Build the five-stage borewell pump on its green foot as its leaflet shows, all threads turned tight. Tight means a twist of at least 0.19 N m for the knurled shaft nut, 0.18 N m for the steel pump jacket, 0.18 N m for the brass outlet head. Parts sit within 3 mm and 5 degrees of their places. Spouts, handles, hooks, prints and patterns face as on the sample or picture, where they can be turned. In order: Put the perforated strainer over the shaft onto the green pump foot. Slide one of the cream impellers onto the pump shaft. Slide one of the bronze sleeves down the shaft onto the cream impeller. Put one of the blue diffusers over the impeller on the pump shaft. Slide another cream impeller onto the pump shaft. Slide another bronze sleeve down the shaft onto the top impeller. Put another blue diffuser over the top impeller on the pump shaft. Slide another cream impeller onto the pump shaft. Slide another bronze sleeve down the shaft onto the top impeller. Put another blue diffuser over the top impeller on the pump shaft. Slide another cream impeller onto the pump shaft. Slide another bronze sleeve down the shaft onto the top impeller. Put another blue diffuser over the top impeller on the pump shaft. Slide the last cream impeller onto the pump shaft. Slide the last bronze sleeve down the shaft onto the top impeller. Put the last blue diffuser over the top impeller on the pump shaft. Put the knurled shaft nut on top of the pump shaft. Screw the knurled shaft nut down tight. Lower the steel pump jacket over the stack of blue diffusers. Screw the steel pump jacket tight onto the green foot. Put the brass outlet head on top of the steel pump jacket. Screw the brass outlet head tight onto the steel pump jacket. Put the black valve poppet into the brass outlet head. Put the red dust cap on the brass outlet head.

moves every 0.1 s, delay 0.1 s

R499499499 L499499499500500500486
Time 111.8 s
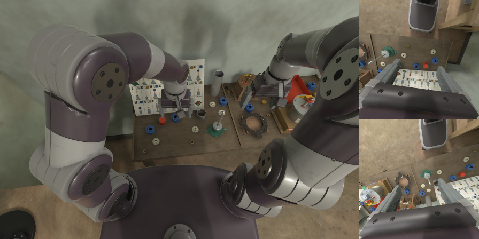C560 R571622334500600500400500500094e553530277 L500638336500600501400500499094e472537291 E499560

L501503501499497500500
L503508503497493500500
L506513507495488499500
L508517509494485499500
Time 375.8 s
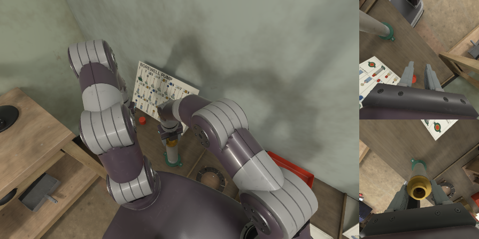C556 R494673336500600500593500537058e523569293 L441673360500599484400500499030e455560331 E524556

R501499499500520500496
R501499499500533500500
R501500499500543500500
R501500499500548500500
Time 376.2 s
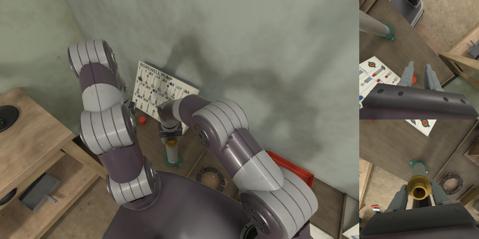C556 R494673336500600500600500501058e523569294 L442673361500599484400500499030e455560332 E524556

R501499499500550500500
R501499499500550500500
R501499499501551500500
R501500499501551500500
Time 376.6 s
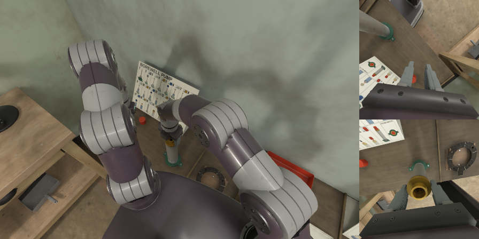C556 R494673336500600500574500432058e523569293 L442673361500599484400500499030e455560332 E524556

R501500499500551500500
R501500499501551501500
R501500499501551501500
R501500499501551500500
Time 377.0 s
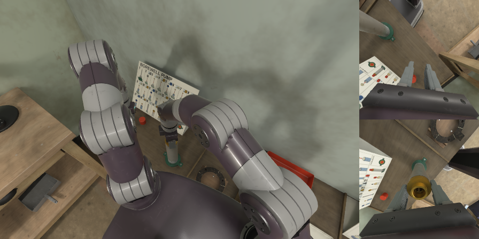C556 R494673336500600500506500400058e523569294 L442673361500599484400500499030e455560332 E524556

R501500499500551500500
R501499499500551500500
R501499499501551500500
R501500499500550500500
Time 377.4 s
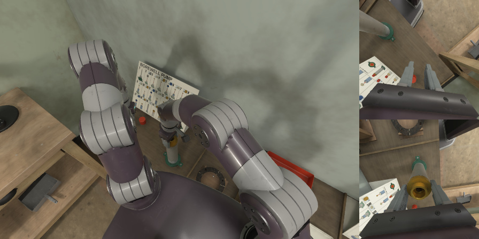C556 R494673336500600500435500424058e523569294 L442673361500599484400500499030e455560332 E524556

R501500499500551500500
R501500499500551500500
R501500499500551500500
R501500499500551500500
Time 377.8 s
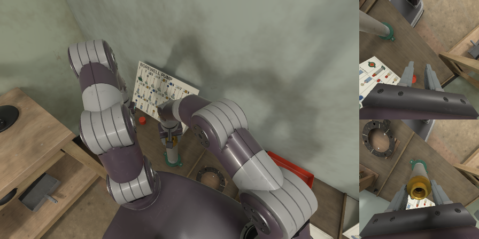C556 R494673337500600500400500491058e523569294 L441673361500599484400500499030e455560332 E524556

R501500499501550500500
R501500499501551500500
R501499499500551500500
R501499499500551501500
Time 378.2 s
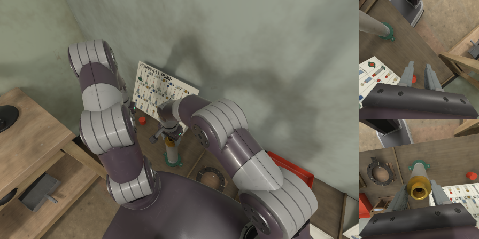C556 R494673336500600500422500562058e523569294 L441673361500599484400500499030e455560332 E524556

R501499499501551501500
R501499499501551500500
R501500499501551500500
R501500499501550500500
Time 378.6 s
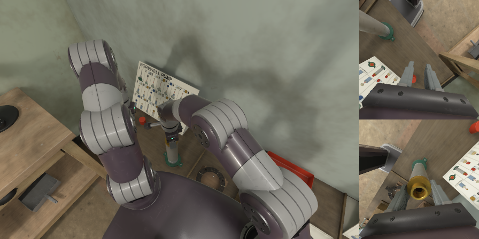C556 R494673336500600500487500599058e523570293 L442673360500599484400500499030e455560331 E524556

R501500499501551500500
R501500499501546500500
R501500499501538500500
R501499499501526500512
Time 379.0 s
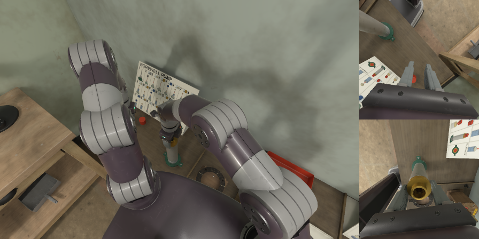C556 R494674336500600499555500584058e523570294 L442673361500599484400500499030e455560332 E524556

R501499499501511500500
hold
hold
R500499498500492500500
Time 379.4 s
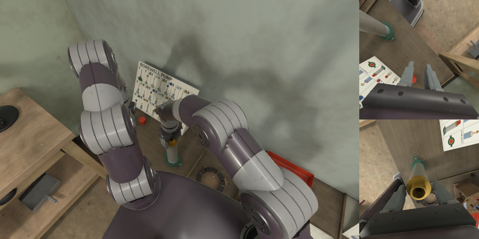C556 R494674336500600500568500573070e523570293 L441673360500599484400500499030e454560331 E524556

R500499498500480500500
R500499499500466500500
R501499499500454500500
R501500499500448500500
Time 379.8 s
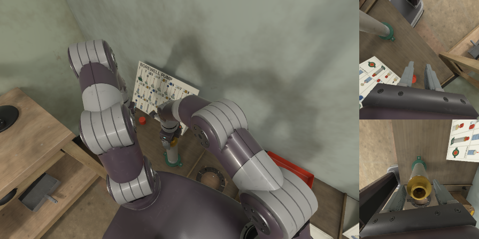C556 R494674336500600500536500593070e523570293 L441673360500599484400500499030e455560331 E524556

R501500499500446500500
R500499499500446500500
R500498499500446500500
R501499498500446500500
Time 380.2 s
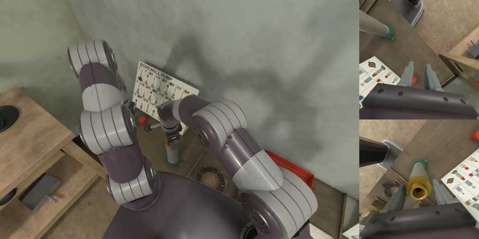C556 R494674337500600500457500590070e523570294 L441673360500599484400500499030e454560331 E524556

R501499498500446500500
R501499499500446500500
R500499499500446500500
R500499498500446500500
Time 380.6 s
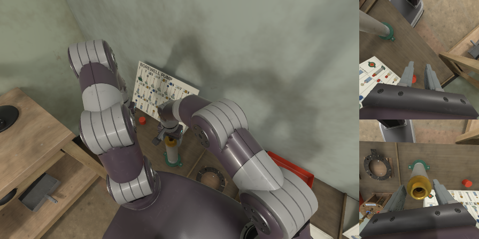C556 R494674337500600500405500531070e523570294 L441673360500599484400500499030e454560331 E524556

R500499498500446500500
R501499499501446500500
R501500499501446500500
R501499498500446499500
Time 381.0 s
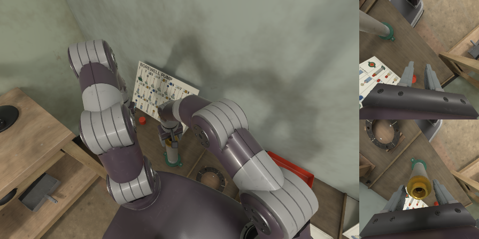C556 R494674337500600500412500452070e523569293 L441673360500599484400500499030e455560331 E524556

R501499498500445499500
R500499499500446500500
R501499499500446500500
R501499499500447500500
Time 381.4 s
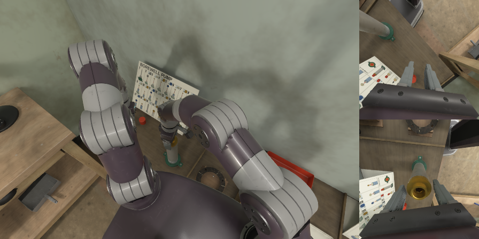C556 R494674336500600500475500403070e523570293 L441673360500599484400500499030e455560331 E524556

R501499499501446500500
R500499499501451500500
R500499498500459499500
R500499498500473499500
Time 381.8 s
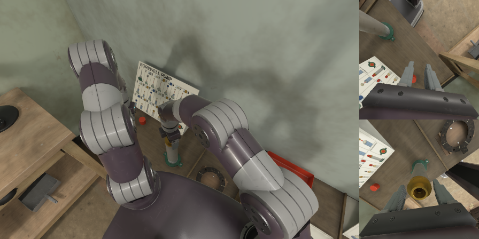C556 R494674337500600500548500412070e523569293 L441673360500599484400500499030e454560331 E524556

R501499499500488500500
R501499499
hold
hold
R500499498501500500484
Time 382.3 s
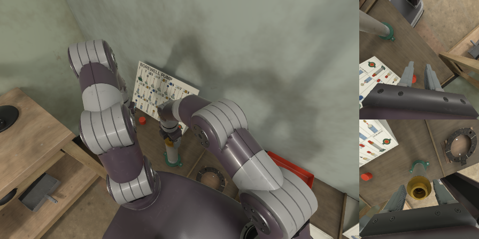C556 R494674336500600500563500422070e523570294 L441673360500599484400500499030e454560331 E524556

hold
hold
R501500499
R501500499500507500500
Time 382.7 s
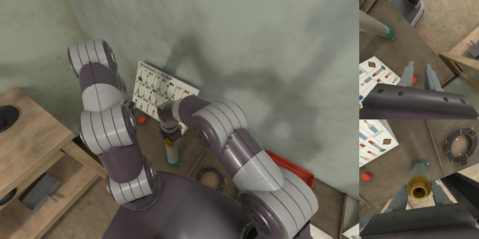C556 R494674336500600500563500422059e523569293 L441673360500599484400500499030e454560331 E524556

R501500499500520500495
R501500499500533500500
R501500499500543501500
R501500499500550501500
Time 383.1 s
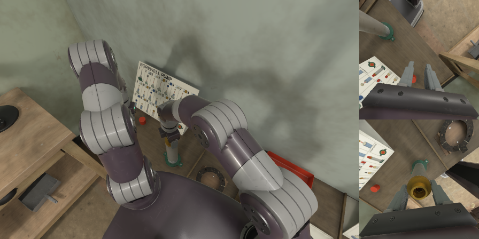C556 R494674337500600500532500405059e523570294 L441673361500599484400500499030e455560332 E524556

R501500499500552501500
R501500499500551501500
R501500499500552501500
R501500499500552500500
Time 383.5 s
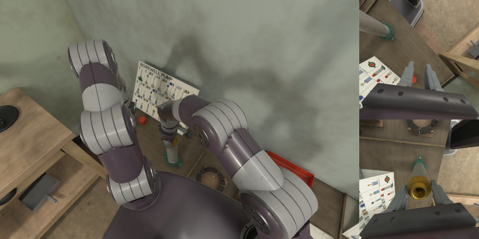C556 R494674337500600500456500410059e523570294 L442673361500599484400500499030e455560332 E524556

R501500499500551500500
R501500499500552501500
R501500499500552501500
R501500499500551501500
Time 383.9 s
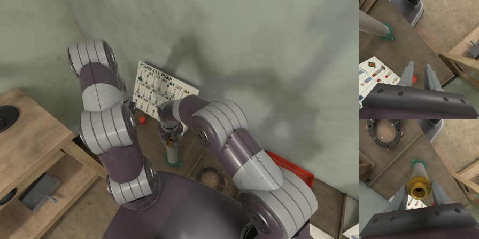C556 R494674337500600500406500466059e523570294 L442673361500599484400500499030e455560332 E524556

R501500499501552501500
R501500499501552501500
R501500499500551501500
R501500499500551501500
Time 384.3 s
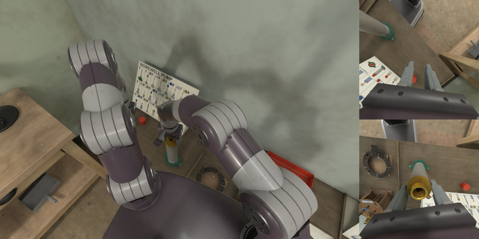C556 R494674336500600500409501542059e523570294 L442673360500599484400500499030e455560332 E524556

R501500499501551501500
R501500499501552501500
R501500499501553501500
R501500499501544501500
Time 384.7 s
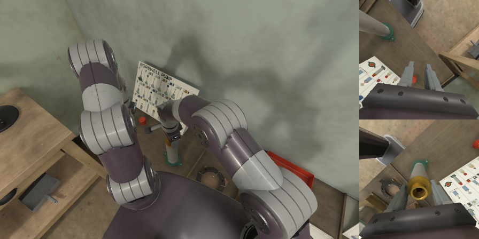C556 R494674336500600499465501593059e523570294 L442673360500599484400500499030e455560331 E524556

R501500499501531501500
R501500499501518500500
hold
R500499499501504500500
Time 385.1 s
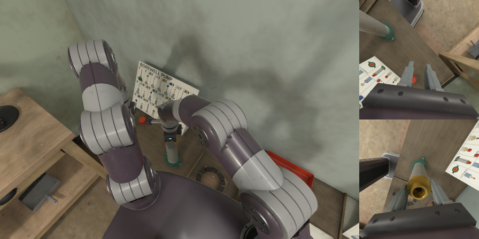C556 R494674336500600500503500600058e523570294 L441673361500599484400500499030e454560332 E524556

hold
hold
R500499499500501501520
hold
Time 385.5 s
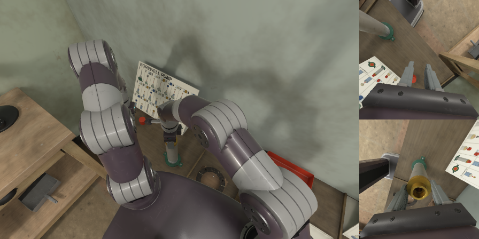C556 R494674336500600500503500600058e523570294 L441673360500599484400500499030e454560331 E524556

hold
R500499499501501500500
hold
R501499498
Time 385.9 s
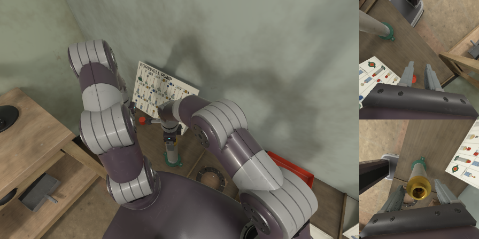C556 R493674337500600500504500600078e523570293 L441673360500599484400500499030e454560331 E524556

hold
hold
hold
R500493499
R501485498
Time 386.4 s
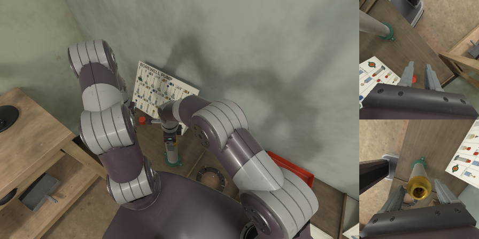C556 R494674336500600500505500600078e523570293 L441673360500599484400500499030e454560331 E524556

R505475495
R510470490 L502499499500500500507
R523475481499500499500 L507500499500498500500
R534484472 L515503499500495500500
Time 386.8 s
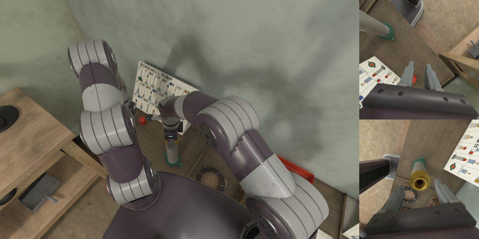C556 R496665335500600501505499600078e526563290 L442673360500599484400500499030e455560331 E524556

R540490467 L527507498499492500500
R542493466 L538510499499488500500
R542496466 L545512499499486500500
R541500466 L549513500499484500500
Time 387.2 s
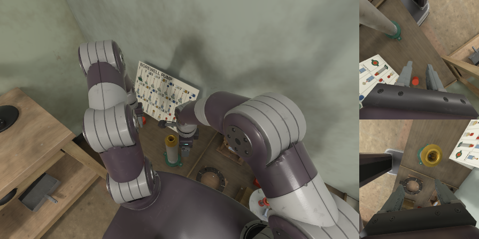C556 R511660322500600500505500600078e535552281 L452676361502599483401500487037e460562334 E524556

R541503466 L551514500499483499500
R540505467 L551514499499484499500
R537506469 L552514500499484499500
R534506472 L553514500499483498500
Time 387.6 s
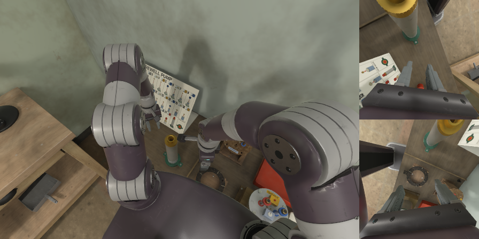C556 R528661309500600500505500600078e544546272 L473683361506598482407499464037e471566338 E524556

R526505479 L552515501499483498500
R516503486 L552515501499483498500
R508502492 L552514501499483498500
L551514501499484498500
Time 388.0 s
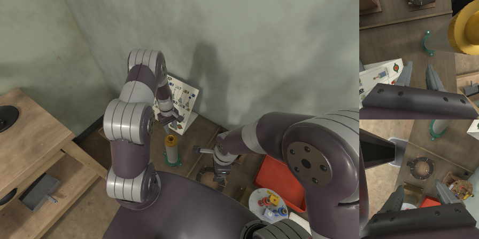C556 R539663300500600500505500600078e549544268 L496690362511598482418499442037e483572341 E524556

R500499498500500500500 L551515502499484497500
R500499499 L551515504499484496500
L550516507498485495500
L551518509497486494500
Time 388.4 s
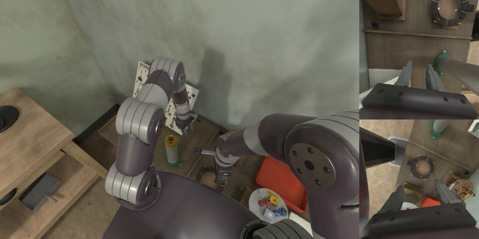C556 R539663299500600500505500600078e549544268 L518696363518597483434499425037e496580342 E524556

L550519512496487493500
L549519515496488491500
L548520516496488490500
L547520517496488490500
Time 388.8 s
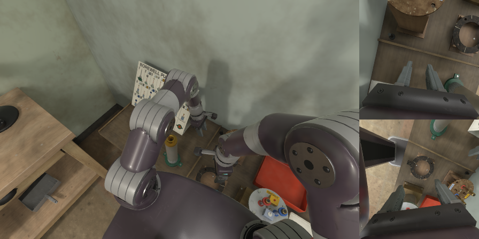C556 R539663299500600500505500600078e549544268 L539705368530594481450499413037e505594345 E524556

L547520518497489489500
L547519519498489489500
L544518518498489489500
L538516515498491490500
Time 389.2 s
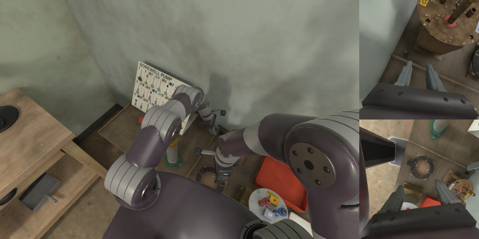C556 R539663299500600500505500600078e549544268 L560714375546587482465499406037e510613346 E524556

L528512511499493493500
L518507507500495495500
L509502504
L502499502501499498500
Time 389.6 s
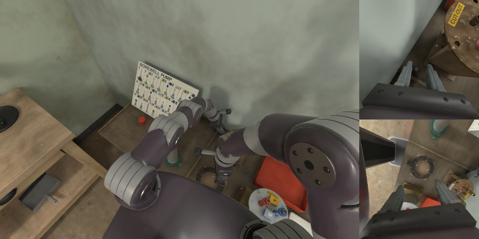C556 R539663299500600500505500600078e549544268 L572720380555582484474499403037e512629344 E524556

hold
hold
L500499499
hold
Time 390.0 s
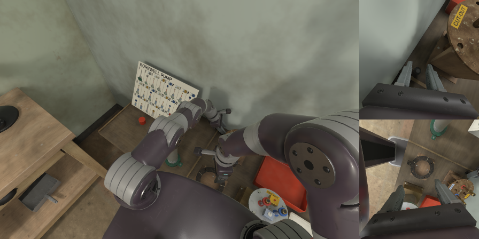C556 R539663299500600500505500600078e549544268 L573720380557581485475500403037e512630344 E524556

L500502499
L501507499
L501511499
L501512499
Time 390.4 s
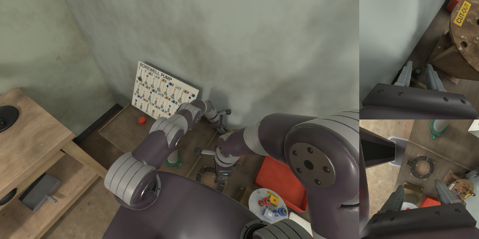C556 R539663299500600500505500600078e549544268 L573722380557581485475500403037e512632343 E524556

L500509499
hold
L499500499
L500499499500500500472
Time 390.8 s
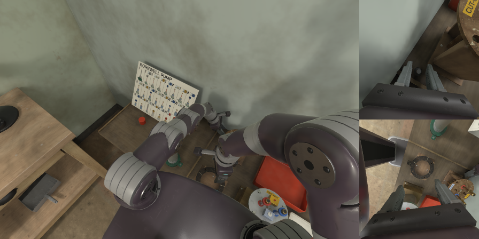C556 R539663299500600500505500600078e549544268 L574726380557581485475500403037e511638342 E524556

hold
hold
L499499499
L499498499
L499492499500500500497
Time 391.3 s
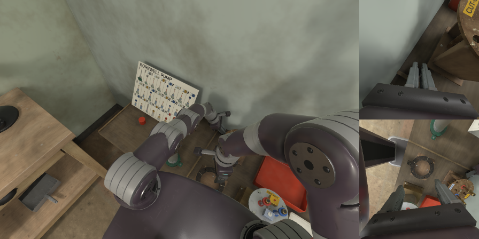C556 R539663299500600500505500600078e549544268 L574726380557581485475500403011e511638342 E524556

L498484498
L491473495
L482465490
L472462485
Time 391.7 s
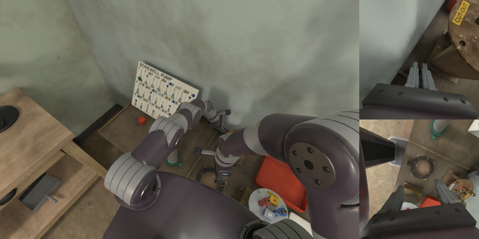C556 R539663299500600500505500600078e549544268 L572720380557581485475500403011e511628344 E524556

L465463481
L462465480
L462464479
L463464479
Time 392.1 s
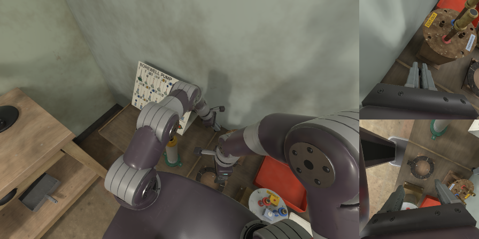C556 R539663299500600500505500600078e549544268 L558704373557581486476501403011e506602345 E524556

L463465480
L463465480
L462464480
L463465480
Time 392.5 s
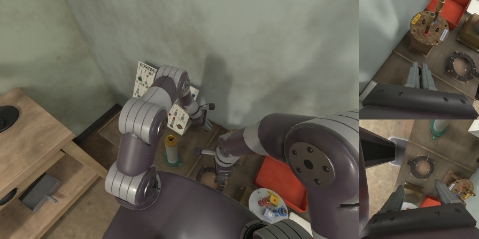C556 R539663299500600500505500600078e549544268 L542689365557581486476501403011e496583341 E524556

L463465480
L463465480
L463465480
L463464479
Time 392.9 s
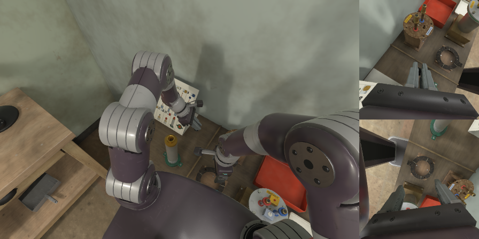C556 R539663299500600500505500600078e549544268 L526674357557581486476501403011e485567334 E524556

L464464480
L463465480
L463466480
L460470479
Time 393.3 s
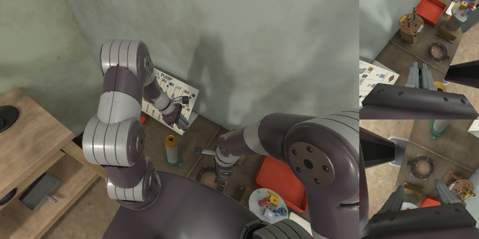C556 R540663299500600500505500600078e549544268 L510659349557581486476501403011e474553322 E524556

L459478478
L461496479
L465512481
L475517486
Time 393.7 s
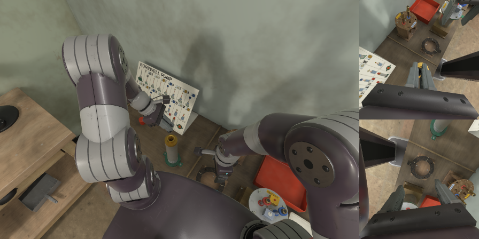C556 R540663300500600500505500600078e549544269 L493651341557581486476501403011e466546313 E524556

L486514492
L495507496
L499502498
hold
